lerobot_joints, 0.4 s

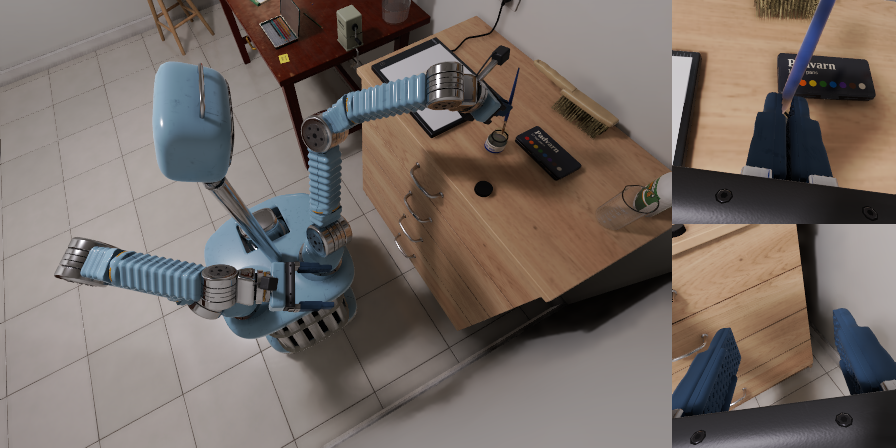R joints -22 -16 31 124 37 21 136, 275 116 66, 38 86 -34, 92 -40 0, 72. L joints 10 -30 -17 78 -63 73 -145, 121 674 164, 11 81 -57, 99 -14 0, 7. Torso joints 236. Camera 458 109 745, -41 13 -90, 46 88 -8
{"right_j1.pos": -21.7, "right_j2.pos": -16.2, "right_j3.pos": 31.3, "right_j4.pos": 124.0, "right_j5.pos": 37.2, "right_j6.pos": 21.1, "right_j7.pos": 135.5, "right_grip.pos": 76, "left_j1.pos": 10.0, "left_j2.pos": -30.2, "left_j3.pos": -17.2, "left_j4.pos": 77.6, "left_j5.pos": -62.9, "left_j6.pos": 73.1, "left_j7.pos": -144.9, "left_grip.pos": 7, "t1.pos": 235.7}

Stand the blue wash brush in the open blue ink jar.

{"right_j1.pos": -21.7, "right_j2.pos": -16.2, "right_j3.pos": 31.3, "right_j4.pos": 124.1, "right_j5.pos": 37.2, "right_j6.pos": 21.1, "right_j7.pos": 135.5, "right_grip.pos": 76, "left_j1.pos": 10.8, "left_j2.pos": -35.2, "left_j3.pos": -18.5, "left_j4.pos": 91.0, "left_j5.pos": -68.9, "left_j6.pos": 65.2, "left_j7.pos": -136.9, "left_grip.pos": 4, "t1.pos": 235.9}
